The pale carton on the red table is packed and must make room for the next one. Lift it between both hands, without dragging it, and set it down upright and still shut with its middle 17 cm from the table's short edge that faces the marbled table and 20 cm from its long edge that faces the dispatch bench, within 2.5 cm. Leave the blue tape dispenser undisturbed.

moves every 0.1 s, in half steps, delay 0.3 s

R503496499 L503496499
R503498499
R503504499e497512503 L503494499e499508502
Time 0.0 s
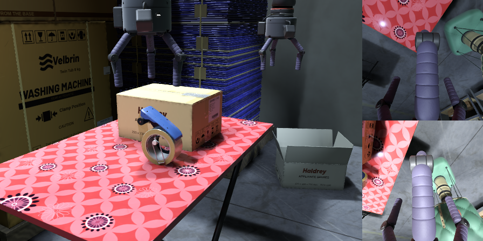C517 R572534497500600500586500551102e639438451 L486527400500600500586500551102e542423347

R503512499e497518503 Le502512501
R504520500e497528503 Le505520498
R504526500e497534501 Le508524497
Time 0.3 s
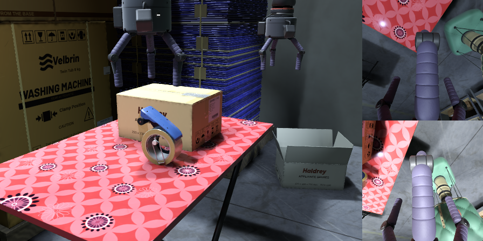C517 R572534497500600500586500551102e639438451 L486527400500600500586500551102e542423347

R504534500e497542501 Le510532496
R503540499e497548503 Le510534496
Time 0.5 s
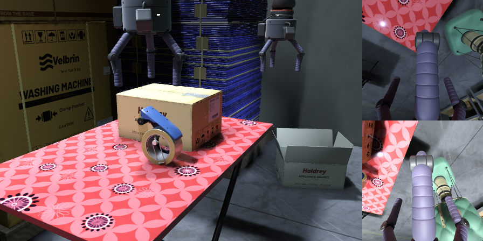C517 R572536497500600500586500551102e639439451 L486527400500600500586500551102e542423347

R503546499e497552503 Le510538496
R503548499e496554505 Le510540496
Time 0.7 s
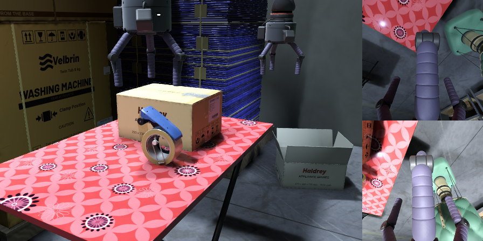C517 R572538497500600500586500551102e639441451 L486527400500600500586500551102e543425347

R503550499e497554503 Le510542496
R503550499e497554503 Le510542496
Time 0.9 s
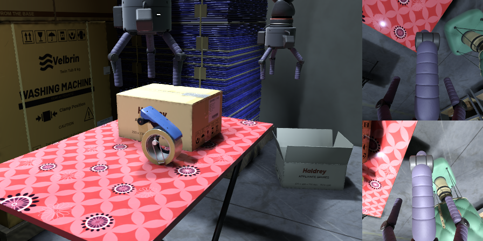C517 R572542497500600500586500551102e639445451 L486527400500600500586500551102e544428346

R503550499e496554505 Le508542497
R502548501e497554503 Le508544497
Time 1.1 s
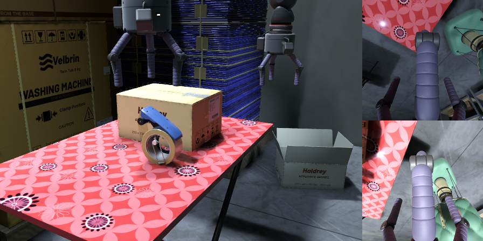C517 R572546497500600500586500551102e638449451 L486527400500600500586500551102e546431345

R503544499e497554501 Le508544497
R503540499e500552500 Le508544497
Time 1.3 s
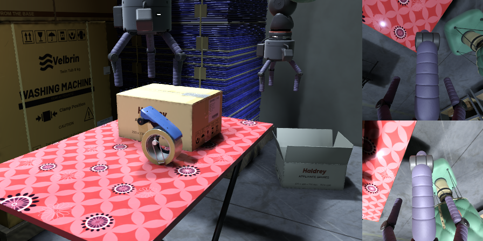C517 R572551497500600500586500551102e638453451 L486527400500600500586500551102e547434344

R503532499e500544500 Le505540498
R503524499e497536501 L503498499
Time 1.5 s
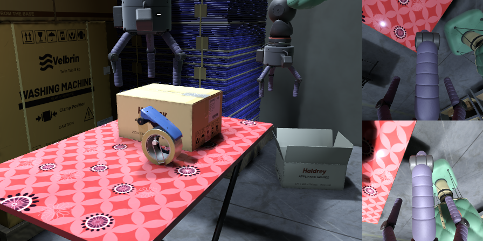C517 R572555497500600500586500551102e638457452 L486527400500600500586500551102e548437344

R503516499e497526501
hold
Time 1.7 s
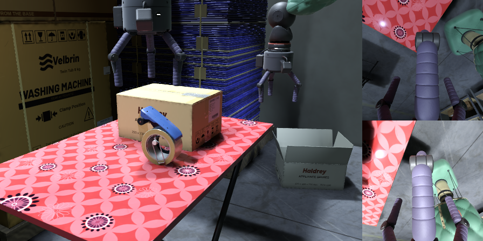C517 R572558497500600500586500551102e638461451 L486527400500600500586500551102e549441343

hold
hold
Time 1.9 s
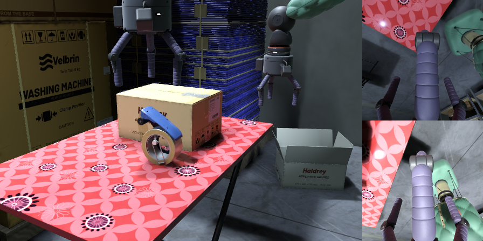C517 R572561497500600500586500551102e639465451 L486527400500600500586500551102e549444343

hold
R502500501498502504500 L504498506500498500500
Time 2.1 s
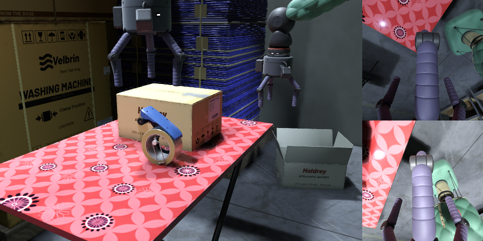C517 R572561497500600500586500551102e639466451 L486527400500600500586500551102e550445343

R500502504497504507500 L504500512501494498500
R497504507493508512500 L506500528503488497500
R493508512491512518500 L506502544505482493500
R488510519488516525500 L508502564508474490500
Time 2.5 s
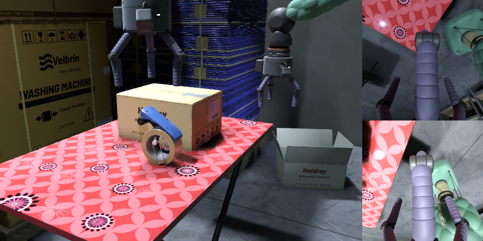C517 R572561497500600500586500551102e639466451 L486527400500600500586500551102e550445343

R486514523485518533500 L509504579509470489500
R486516529481520536500 L510502591509466489500
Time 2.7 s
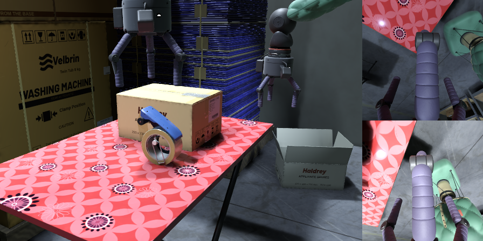C517 R572562498497600498587503549102e639466452 L486527402501600501585499553102e549445344

R485516531480522537500 L511502600510464487500
R485516533480524537500 L513500605510462487500
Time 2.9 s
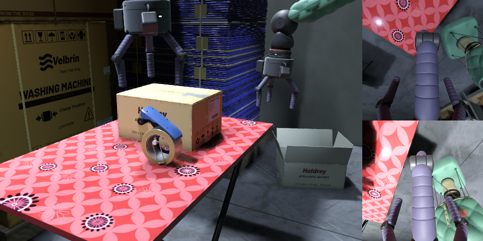C517 R571563498493600496588508547102e641467453 L487528405503600502582497557102e547446346

R485518533480524537500 L512500609510462487500
R486518533480522537500 L513498611512464487500
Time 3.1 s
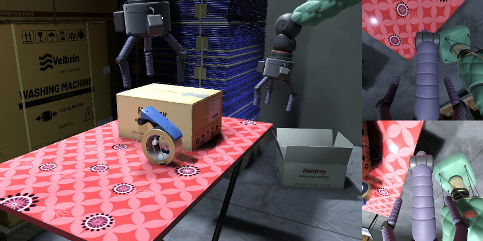C517 R569565501481598491589521540102e643468456 L487528414506600506575491566102e544448350

R486518535480522537500 L512498613512464487500
R485518537482522538500 L511498615512464487500
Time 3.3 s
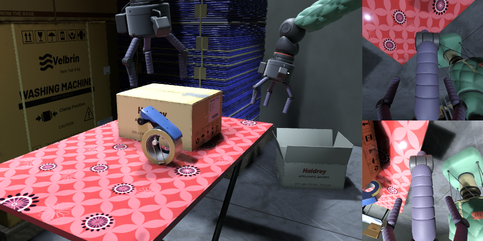C517 R568566504470595487589533532102e645470458 L488529422510599509567487573102e542450355

R485518537482524538500 L511498615510462487500
R486518535482524538500 L511498615510462487500
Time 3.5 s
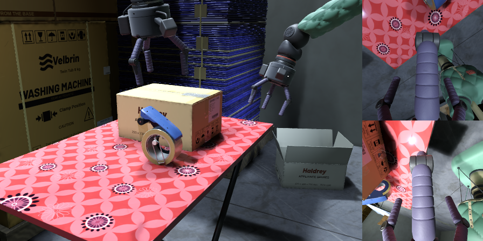C517 R566568506460590484587543524102e647473461 L489529432512598512558483580102e540453360

R486518535480524539500 L510500612512464487500
R486516535480522539500 L511500610512464487500
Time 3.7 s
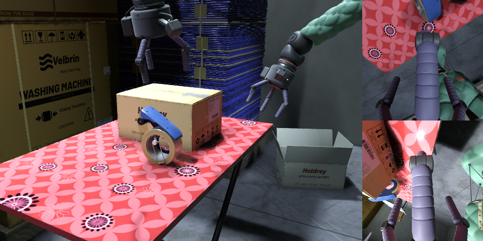C517 R565569509452586482584551518102e649476464 L489529439514598516551479583102e538455365

R484516534480522537500 L510502608512464487500
R484516534480524537500 L509504605512462487500
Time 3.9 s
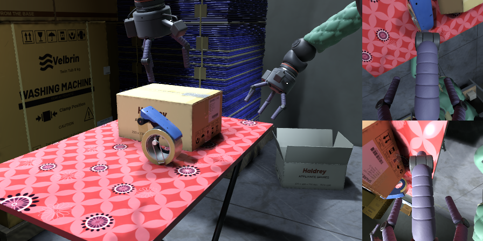C517 R564572513439577482578563508102e650480466 L490529451516597521538475589102e536458371

R484514534480524537500 L508506601512462487500
R485512533480524537500 L509508594512462487500
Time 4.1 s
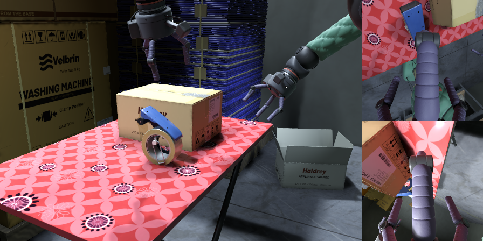C517 R562573516430569482570571499102e652484469 L491529460517595525528471591102e535462376

R483510532482524538500 L510510591512464487500
R484510528482524538500 L509514584510464487500
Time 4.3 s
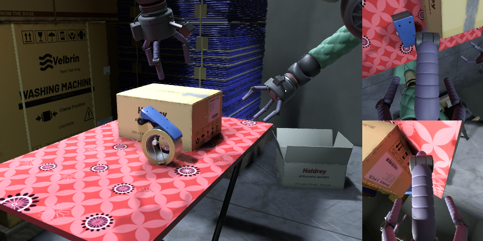C517 R561574518424563482565576493102e652488471 L492530467518594529520468593102e534465381

R482508527482524538500 L508516577510464487500
R483506525480524537500 L507520568510464487500
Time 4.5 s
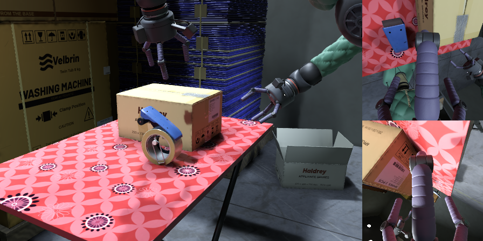C517 R559576522415551485553583482102e653493473 L492531477518592534505464593102e534468386

R482504523480522537500 L506522559512464487500
R483502521480522537500 L506528550512462487500
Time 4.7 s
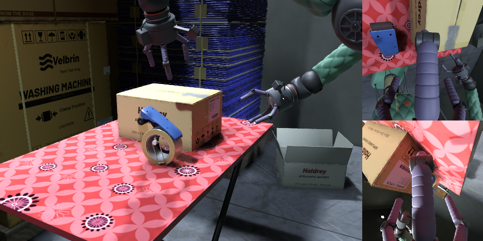C517 R558577524410541489543587474102e653498475 L493532485518590539494462592102e534472390

R484500519482522538500 L503530540511464489500
R485500515484522534500 L504530528509468489500
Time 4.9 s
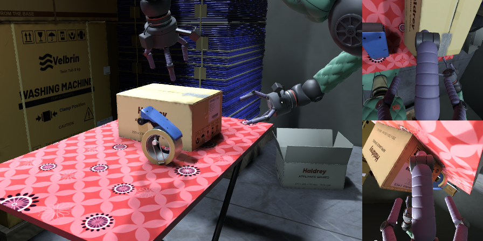C517 R556578526405531493531589467102e653502476 L494534491517589543483460590102e534474393

R487496512486518529500 L501526518508472490500
R491496507489514521500 L501520507507480494500
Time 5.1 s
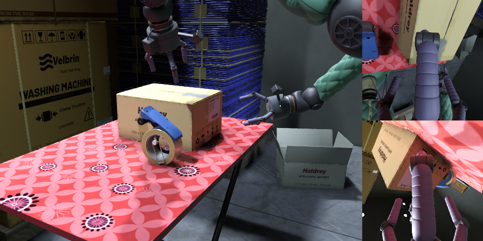C517 R555579529402520497520590460102e653507477 L494536496516587547472458586102e534476394

R494496504492510514500 L501514503504486495500
hold
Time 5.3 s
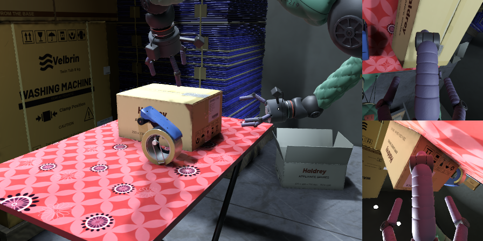C517 R553579530401512501510589456102e652512478 L494538498514586550464457583102e534476395

R498494499
hold
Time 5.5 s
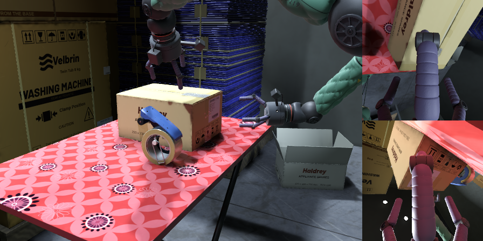C517 R552579531400503507499587451102e651514478 L494541500512584553456457578102e534476394

hold
hold
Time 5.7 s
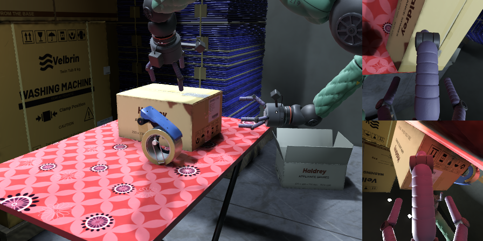C517 R552579531400501509496587450102e650515478 L494542500511583554453456577102e534476394

hold
hold
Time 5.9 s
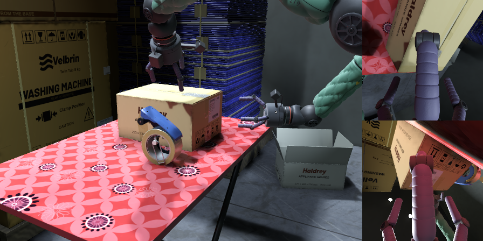C517 R552579531400500509495586450102e650515477 L494542500512583554453457577102e534476394

hold
R503494497 L503494497
L504494495
hold
L503494497
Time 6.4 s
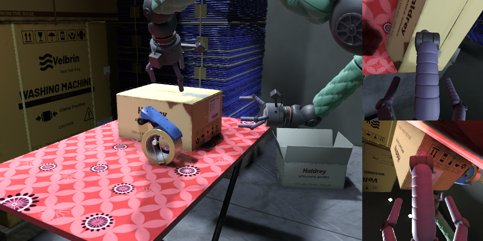C517 R551579531400500509495586450102e650515477 L494542500512583554453457577102e534476394

hold
R501496498
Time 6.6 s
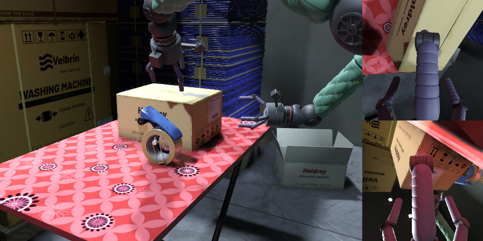C517 R552578531400500509495586450102e650515477 L494542500512583554453457577102e534475394

hold
R498496499 L501500498
R490496503 L502510501
R478496511 L502524501
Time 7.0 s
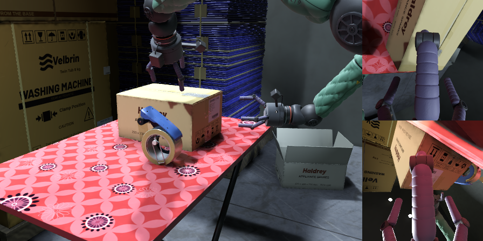C517 R552578531400500509495586450102e650515477 L494542500512583554453457577102e534475394

R463494517 L503542503
R450494523502498501500 L502556505502498501500
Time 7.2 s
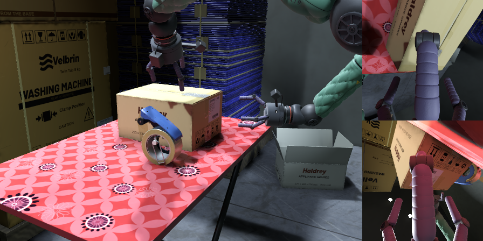C517 R552578531400500509495586450102e650515477 L494542500512583554453457577102e534475394

R440496525 L504568506
R437496526 L504572506
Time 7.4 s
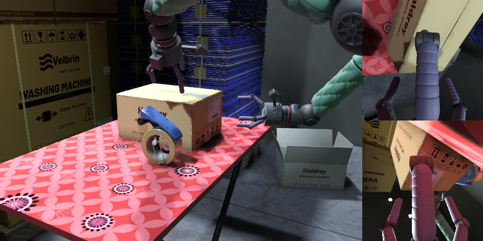C517 R550578532400500509495586450102e649516477 L495544500512583554453457577102e534476394

R437496526 L505572504
R444496520 L505562504
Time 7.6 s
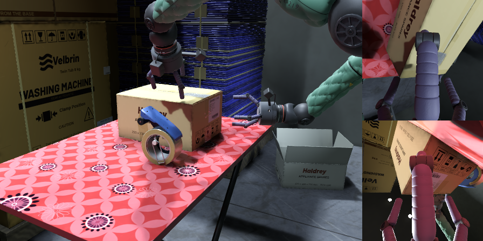C517 R545578534400500509496587450102e647518477 L494549501511583555452456576102e533477395

R454496512 L505546504
R467496502 L508532506
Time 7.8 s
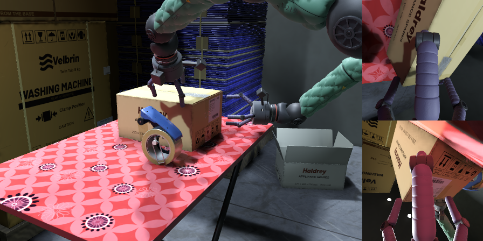C517 R540578537400500508496587450102e643522477 L495556502511583555452456576102e533480396

R479496494 L509514510
R485496485500500500500 L514506512
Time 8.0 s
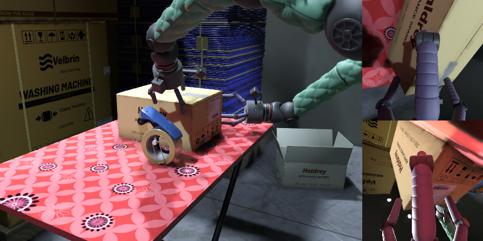C517 R536578538400500508496587450102e639526476 L495560502511583555452456576102e532482397

R487496479500498500500 L518504514501502498500
R486496477500494500500 L521506513502502496500
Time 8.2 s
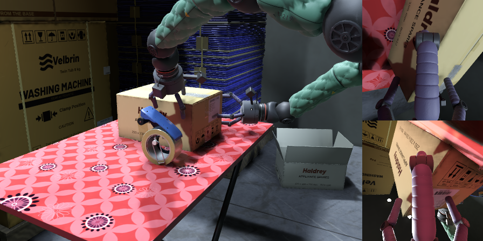C517 R532578539400500508496587450102e637528476 L495564502511583555452456576102e532484398

R482496471 L524508516
R478494469502492501500 L525508517502502494500
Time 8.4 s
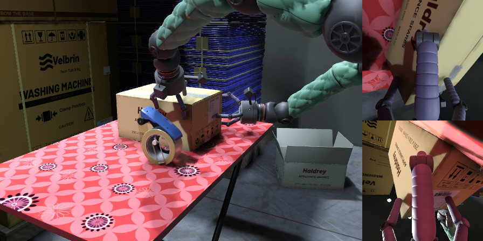C517 R531578538400500508496587450102e636528475 L496565504511583555452456576102e532484398

R478490469 L527502518
R478478469 L527492518
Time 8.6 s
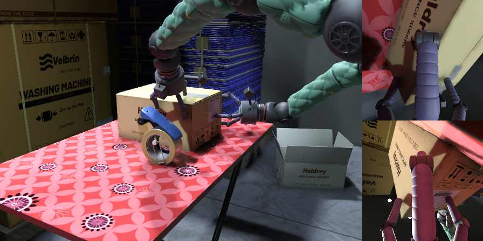C517 R531578538400500508496587450102e636528475 L496565504511583555453456576102e532484399

R478462469 L528476516
R479448468 L526460515504502495500
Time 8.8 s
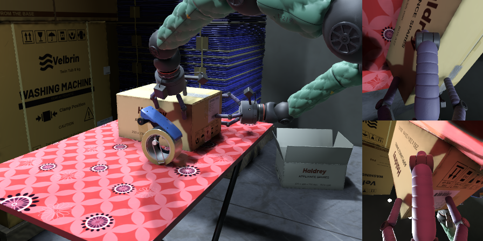C517 R531578538400500509496587450102e636528475 L496565504511583555453456576102e532485399

R479438468 L526450515
R478440469 L525452517
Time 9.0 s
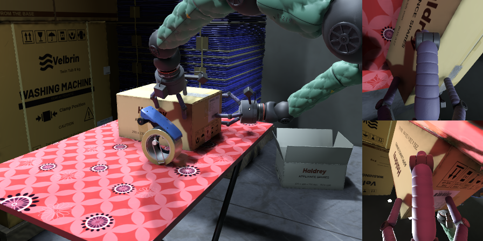C517 R531578538400500509496587450102e636527475 L496564504511583554452456576102e532484399

R477446471 L525460517
R477460471 L525472517
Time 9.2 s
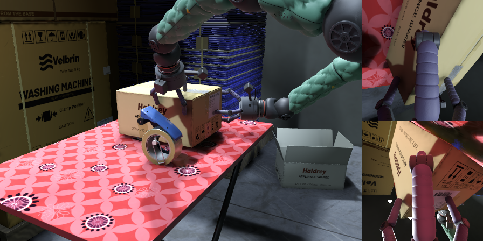C517 R531575538400501509496586450102e636524475 L496561504511583554452457576102e533483398

hold
R478484469
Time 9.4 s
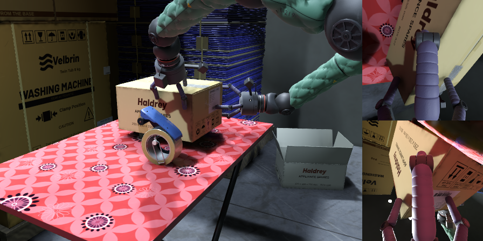C517 R531569538400501510496586450102e637520475 L496556504512583554452457577102e533482398

hold
hold
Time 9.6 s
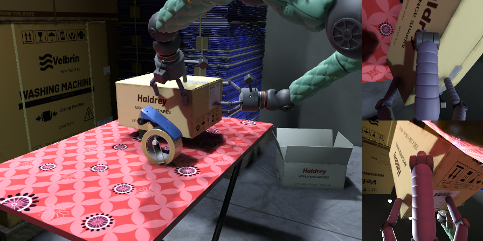C517 R531567538400501510496587450102e637517475 L496554504511583554452457576102e534481398

R478482469 L525494517
R478468469 L525482517
R478444469 L525456517
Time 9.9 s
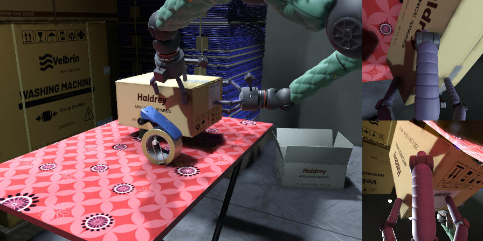C517 R531566538400501510496586450102e637516475 L496553504511583554452457576102e534480397

R478420469 L525432517
R477392471 L525406517
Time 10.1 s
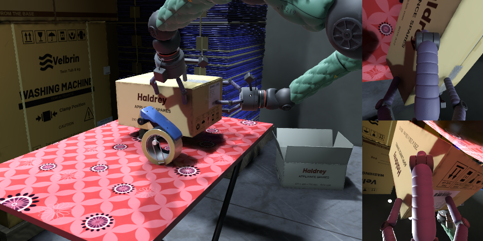C517 R531566538400501510496586450102e637516475 L496553504512583554452457577102e534480397

R478372469 L525386517
R475360460 L523374507
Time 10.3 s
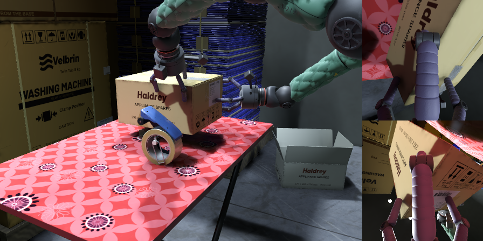C517 R531563538400501510496586450102e638514475 L496550504512583554452457577102e534479397

R471360445 L516374492
R461376415 L509390463
